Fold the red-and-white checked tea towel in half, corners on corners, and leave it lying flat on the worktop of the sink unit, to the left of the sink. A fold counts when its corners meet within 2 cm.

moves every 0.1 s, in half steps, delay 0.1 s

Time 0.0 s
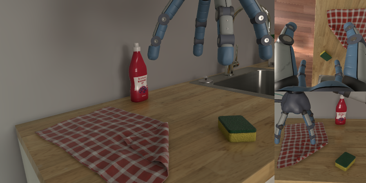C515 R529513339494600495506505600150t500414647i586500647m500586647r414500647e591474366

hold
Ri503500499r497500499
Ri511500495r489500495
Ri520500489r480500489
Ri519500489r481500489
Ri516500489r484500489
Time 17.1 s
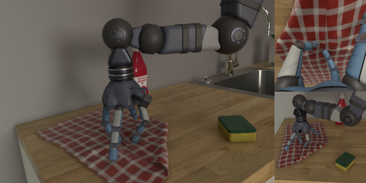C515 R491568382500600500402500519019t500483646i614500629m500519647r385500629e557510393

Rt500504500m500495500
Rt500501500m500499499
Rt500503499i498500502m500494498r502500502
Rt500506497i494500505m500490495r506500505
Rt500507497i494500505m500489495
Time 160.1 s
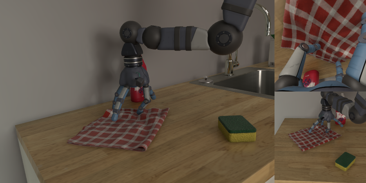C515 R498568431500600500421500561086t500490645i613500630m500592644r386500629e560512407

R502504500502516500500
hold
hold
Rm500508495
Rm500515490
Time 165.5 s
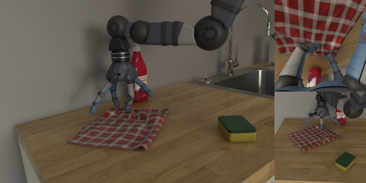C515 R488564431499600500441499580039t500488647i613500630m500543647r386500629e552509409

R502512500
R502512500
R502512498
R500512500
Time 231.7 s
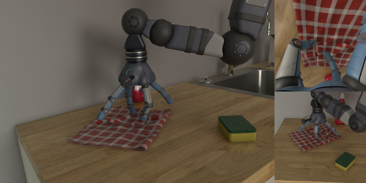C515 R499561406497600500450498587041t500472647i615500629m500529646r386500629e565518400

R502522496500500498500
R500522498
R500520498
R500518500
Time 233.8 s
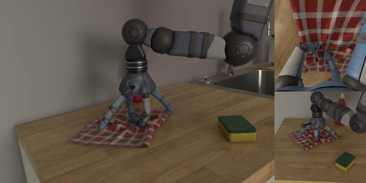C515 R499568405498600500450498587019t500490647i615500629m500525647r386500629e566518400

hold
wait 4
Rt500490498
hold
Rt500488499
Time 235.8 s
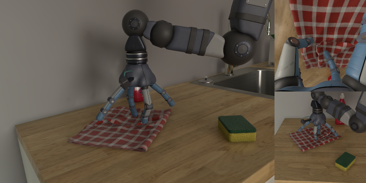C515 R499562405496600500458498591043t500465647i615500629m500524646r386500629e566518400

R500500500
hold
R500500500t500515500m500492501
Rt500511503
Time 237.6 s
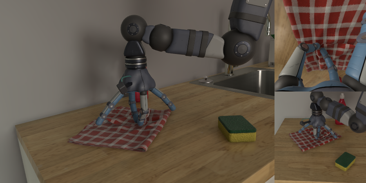C515 R499566405498600500461499592006t500488647i615500629m500510647r386500629e565518400

hold
R500500500
hold
R502500500
R502502498502500498500
R502504498
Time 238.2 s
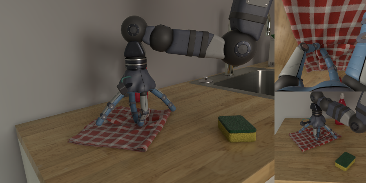C515 R500566405498600500461499592006t500488647i615500629m500510647r386500629e566518400

R500506498500500500500
R502506500
R502506500
hold
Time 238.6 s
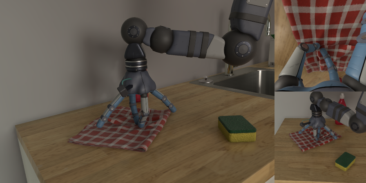C515 R500567405498600500461499592006t500488647i615500629m500510647r386500629e566518399

hold
hold
Rt500506499m500496499
hold
hold
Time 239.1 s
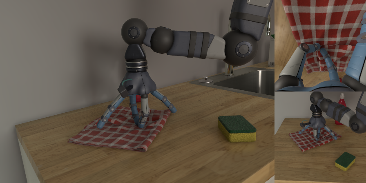C515 R500567405498600500461499592000t500492647i615500629m500508647r386500629e566518399

hold
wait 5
R500494500500500502500
R500490500
R500488502500500502500
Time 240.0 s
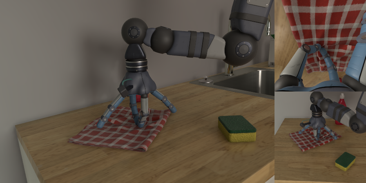C515 R500566405498600500461499592000t500492647i615500629m500508647r386500629e566519399

R498486502500500502500
R498486502500500502500
R498488502500500502500
R498488502500500502500
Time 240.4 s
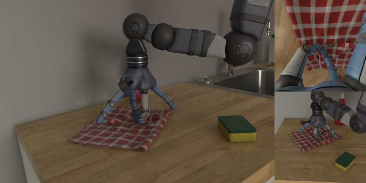C515 R499564405496600501461498592000t500492647i615500629m500508647r386500629e566518400

R498488502
hold
hold
hold
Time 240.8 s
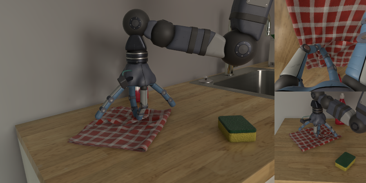C515 R499562405495600501461498592000t500492647i615500629m500508647r386500629e566518400

R497490508500500504500
R493480516501500508500
R491476523501500510500
R489476523503500510500
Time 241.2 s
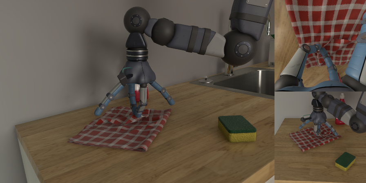C515 R498559408491600501461496592000t500492647i615500629m500508647r386500629e566518400

R488478525
R486480527502500504500
R486482529
R486484529
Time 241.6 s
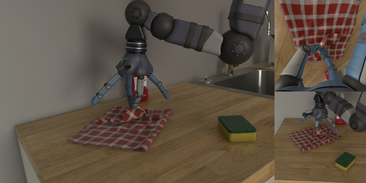C515 R495554413487599502461493592000t500492647i615500629m500508647r386500629e564518402

R484488529502502500500
R486490529
R486492531
R484494531500502500500
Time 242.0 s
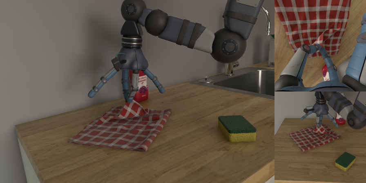C515 R492552420487599503462492592000t500492647i615500629m500508647r386500629e559516404

R482498531
R484500531502502500500
R484502533502502498500
R484506531500502496500
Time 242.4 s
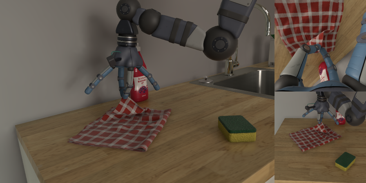C515 R488551427487599504463492593000t500492647i615500629m500508647r386500629e555515407

R484508531500502496500
R484512529500502496500
R484514529500504496500
R486516527498504494500
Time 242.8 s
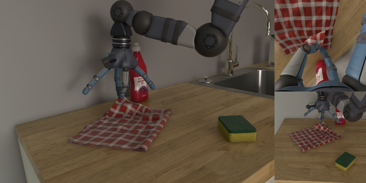C515 R485554434491600503465494593000t500492647i615500629m500508647r386500629e550512411

R488518525498502494500
R487516523498502494500
R493510513
hold
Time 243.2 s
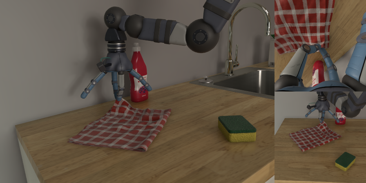C515 R482557439495600501467497594000t500492647i615500629m500508647r386500629e546509414

hold
hold
R496504506500502500500
R493510511500504498500
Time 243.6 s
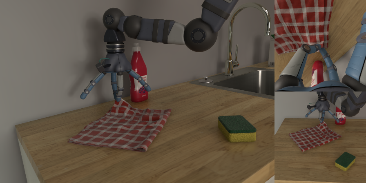C515 R482558439495600501467497594000t500492647i615500629m500508647r386500629e545509414

R491512513500504496500
R491512513500504496500
R493512513500506498500
R493512513500506498500
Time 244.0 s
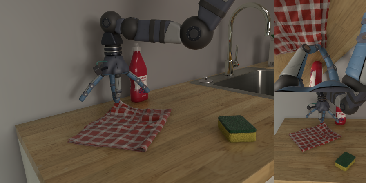C515 R480560442498600501471498596000t500492647i615500629m500508647r386500629e543507416

R493514511498504498500
R493514511498504498500
R493514511500504498500
R493512509
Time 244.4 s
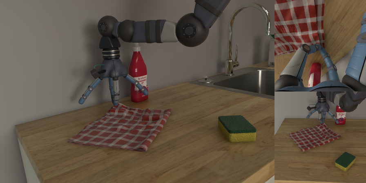C515 R479564444500600500474500596000t500492647i615500629m500508647r386500629e540505418

R496508504500502500500
R500502502
hold
hold
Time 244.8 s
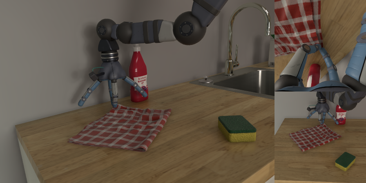C515 R478564445500600500475500597000t500492647i615500629m500508647r386500629e539505418

R498502504
R497502508500502500500
R495502508
R495504508500502500500
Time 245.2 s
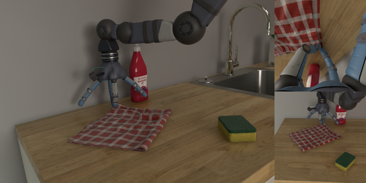C515 R478565446500600500476500597000t500492647i615500629m500508647r386500629e539504419

R495506508500502500500
R497504508500502500500
R495504508500502500500
R495504508500502500500
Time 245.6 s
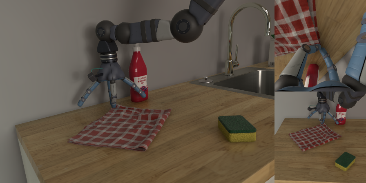C515 R477566448500600500477500597000t500492647i615500629m500508647r386500629e537502420

R496502506500502500500
hold
hold
hold
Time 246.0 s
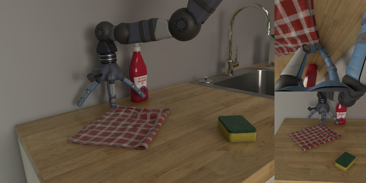C515 R476566449500600500478500598000t500492647i615500629m500508647r386500629e537502421

R500502500
R500504500
R500504500
R498504500
hold
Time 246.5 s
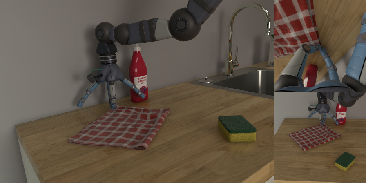C515 R476567449500600500478500598000t500492647i615500629m500508647r386500629e537502421

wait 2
Rm500508500
hold
Rm500508500
Rm500508500
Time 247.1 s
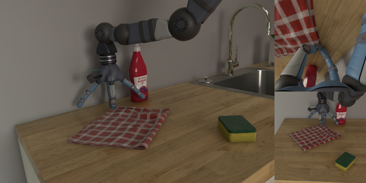C515 R476567449500600500478500598005t500493646i615500629m500514646r386500629e536502421

Rm500509500
Rm500509500
hold
hold
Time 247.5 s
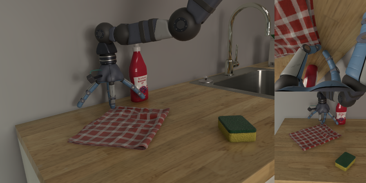C515 R476567449500600500478500598014t500494646i615500629m500524646r386500629e536502421

hold
hold
R500490500
R502480498
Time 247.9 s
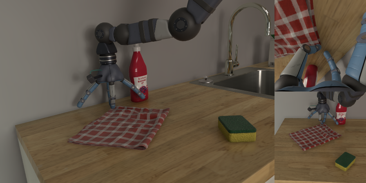C515 R476566449500600500478500598016t500494646i615500629m500526646r386500629e536502421

R502476498500502502500
R504476500
R508476499500504502500
R508476499500504504500
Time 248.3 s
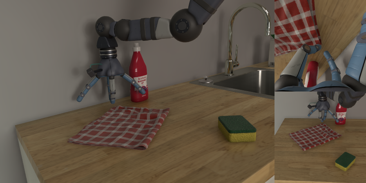C515 R477561449499600500480499598016t500494646i615500629m500526646r386500629e538503420

R510476497502506504500
R510476497502506502500
R510478499500504502500
R508480499500504504500
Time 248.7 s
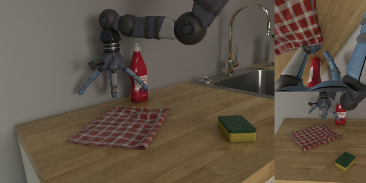C515 R479556448496600501483498599016t500494646i615500629m500526646r386500629e541505419

R506488500
hold
hold
hold
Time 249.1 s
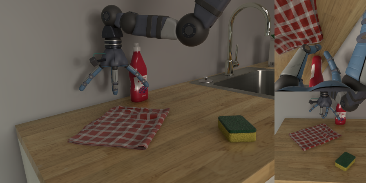C515 R479554448495600502485498599016t500494646i615500629m500526646r386500629e542506419

R515500491502498502500
R531500482504496504500
R546504475504494504500
R552502473504492506500
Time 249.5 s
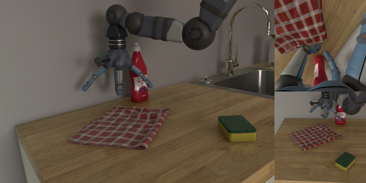C515 R485554445493600504482495598016t500494646i615500629m500526646r386500629e548510415

R558506470504490506500
R556508468502492504500
R554510470500492502500
R554510470500492500500
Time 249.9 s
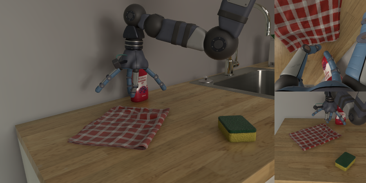C515 R497556439489599505476492597016t500494646i615500629m500526646r386500629e562517409

R554512470502492498500
R552512471502492498500
R554516470500490498500
R552520473500490498500
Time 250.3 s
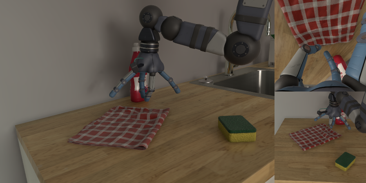C515 R510558432489599506469491595016t500494646i615500629m500526646r386500629e574520403

R541530477498494494500
R527538484495498490500
R514536493495500490500
R508530497495500490500
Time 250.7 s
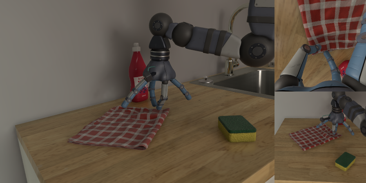C515 R516566428495600503466495594016t500494646i615500629m500526646r386500629e579520401

R502516500
hold
hold
hold
R502502504
